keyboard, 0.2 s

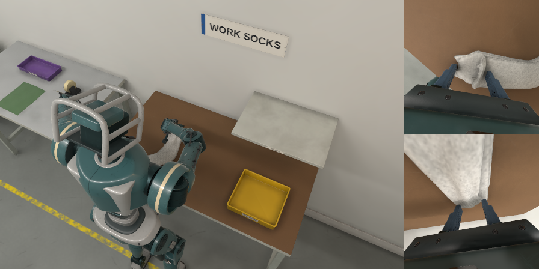R -165 1389 1095, 15 82 55, -96 -1 27, 46. L -390 1400 864, 10 99 4, 95 -11 30, 68. Base. Camera 2221, -1 80 60, 100 2 0

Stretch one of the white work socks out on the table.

R> d2 r31 s12 j1 L> a7 f1 s2
